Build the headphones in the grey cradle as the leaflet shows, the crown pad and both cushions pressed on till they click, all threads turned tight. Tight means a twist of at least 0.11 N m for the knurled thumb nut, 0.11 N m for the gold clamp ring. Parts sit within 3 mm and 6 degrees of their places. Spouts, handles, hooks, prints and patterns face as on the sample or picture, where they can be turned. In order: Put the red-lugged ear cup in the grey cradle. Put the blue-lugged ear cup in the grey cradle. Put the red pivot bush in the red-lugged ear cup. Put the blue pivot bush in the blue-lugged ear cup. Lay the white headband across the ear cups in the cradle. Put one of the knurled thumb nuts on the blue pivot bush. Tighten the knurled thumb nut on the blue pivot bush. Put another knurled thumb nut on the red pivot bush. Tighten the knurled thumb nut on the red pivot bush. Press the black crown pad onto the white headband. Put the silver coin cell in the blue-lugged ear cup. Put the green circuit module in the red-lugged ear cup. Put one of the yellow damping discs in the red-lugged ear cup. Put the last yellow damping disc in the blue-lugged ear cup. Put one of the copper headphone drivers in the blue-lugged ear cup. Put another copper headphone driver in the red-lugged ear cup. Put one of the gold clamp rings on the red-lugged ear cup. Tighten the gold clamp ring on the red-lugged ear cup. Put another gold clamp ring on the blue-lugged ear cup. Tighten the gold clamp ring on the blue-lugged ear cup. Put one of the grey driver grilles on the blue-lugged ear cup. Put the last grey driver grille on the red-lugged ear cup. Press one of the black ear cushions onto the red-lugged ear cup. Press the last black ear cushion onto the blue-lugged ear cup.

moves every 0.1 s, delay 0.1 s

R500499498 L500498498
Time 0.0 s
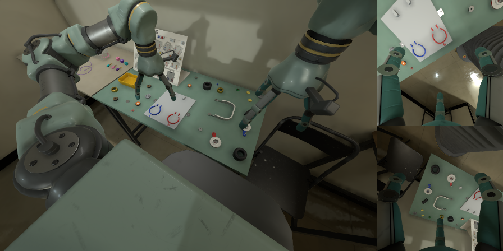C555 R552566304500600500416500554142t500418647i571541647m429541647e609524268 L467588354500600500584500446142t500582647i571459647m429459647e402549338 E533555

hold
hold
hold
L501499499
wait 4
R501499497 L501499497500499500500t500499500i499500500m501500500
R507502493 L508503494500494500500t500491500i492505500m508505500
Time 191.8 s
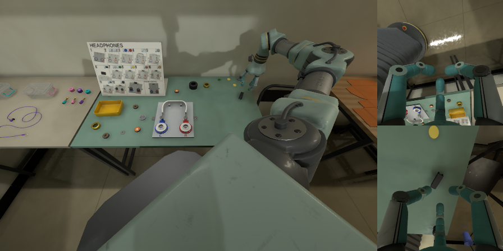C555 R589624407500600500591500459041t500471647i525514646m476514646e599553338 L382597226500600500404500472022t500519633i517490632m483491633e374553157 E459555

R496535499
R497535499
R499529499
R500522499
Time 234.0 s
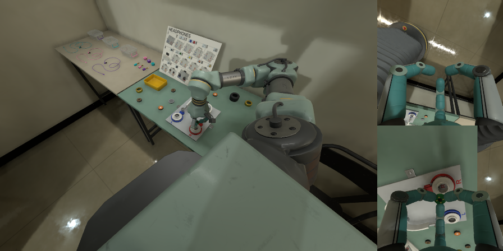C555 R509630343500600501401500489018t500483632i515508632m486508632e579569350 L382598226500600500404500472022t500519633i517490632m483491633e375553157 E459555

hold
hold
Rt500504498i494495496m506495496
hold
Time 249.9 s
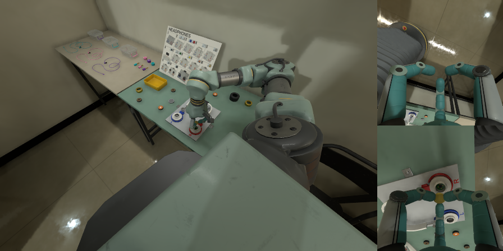C555 R508630343500600499401500489019t500482632i514508632m485508632e578569351 L382597226500600500404500472022t500519633i517490632m483491633e375553158 E459555

R501506498i496498498
R500514498501499500500
R500520497
R500521498
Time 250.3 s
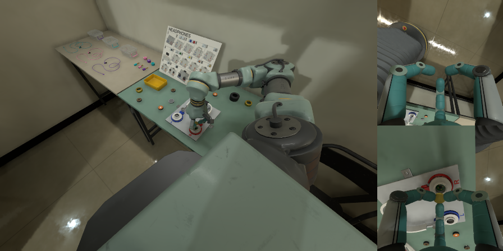C555 R508632342500600500401500489019t500482632i514508632m485508632e578570351 L382597226500600500404500472022t500519633i517490632m483491633e375553158 E459555

R501517499
R501511499
R501506500
R500504499
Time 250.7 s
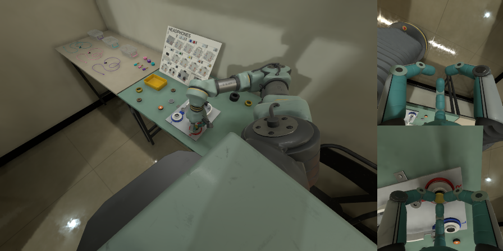C555 R508639342500600500401500488019t500482632i514508632m485508632e578573350 L382597226500600500404500472022t500519633i517490632m483491633e375553157 E459555

R500504499
R500503499
R501502499
hold
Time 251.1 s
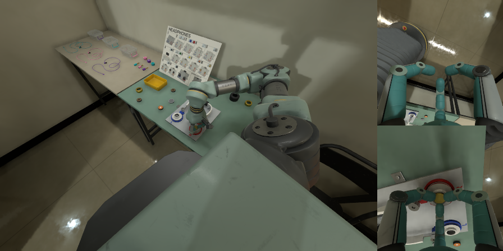C555 R508640342500600500401500488019t500482632i514508632m485508632e578574350 L382597226500600500404500472022t500519633i517490632m483491633e375553158 E459555

hold
R501499500
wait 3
Ri497498498
Rt500501499i499499499m502499499
Rt500499500i501500500m499500500
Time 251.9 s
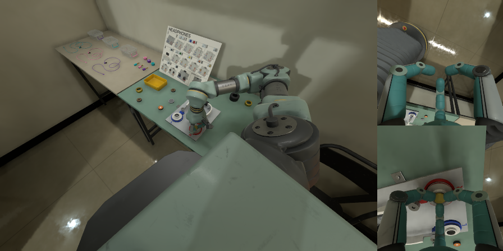C555 R508640342500600500401500488019t500482632i514508632m485508632e578574350 L382597226500600500404500472022t500519633i517490632m483491633e375553158 E459555

Rt500498500i502501500m498501500
Rt500496500i503502500m497502500
Rt500495500i504503500m496503500
Ri505503500m496503500
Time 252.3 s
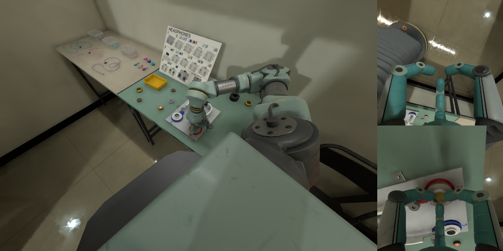C555 R508640342500600500401500488023t500479632i516509632m483509632e578574350 L382597226500600500404500472022t500519633i517490632m483491633e375553158 E459555

hold
Ri502502501
hold
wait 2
R501491499i501500500m499501501
